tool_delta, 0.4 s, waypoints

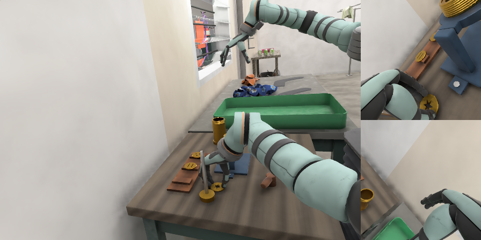R 211 97 951, 0 100 0, -95 0 30, 81, tips 13 -10 103, 18 89 104, 3 90 105. L 48 376 553, -1 100 0, 85 1 -53, 25, tips 12 -18 105, 18 -55 105, 4 -56 106. Camera 391, -4 31 95, 99 14 0

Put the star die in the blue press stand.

R500500500 L501489502500500488485t501497500i500501500m500500500
